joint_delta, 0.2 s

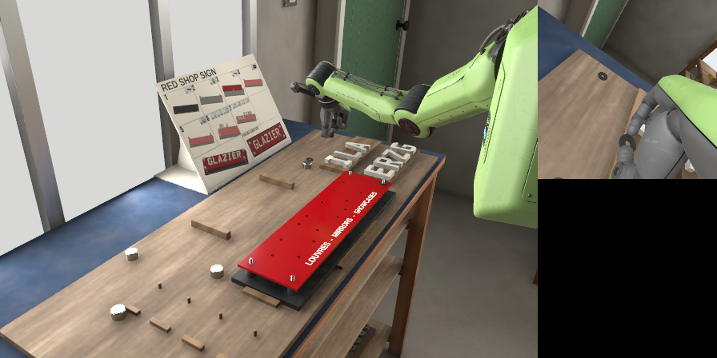R joints 34 45 55 -89 77, 475 -646 75, 0 0 -100, -21 -98 0, 6, tips 18 31 107, 18 61 108, 7 44 66, -10 41 58. Torso joints 739. Base. Camera 185 599 579, 32 -83 -45, -93 -36 1

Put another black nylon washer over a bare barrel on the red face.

R498504510471524494t500505497i501494497m500500498r500501499 B500500500
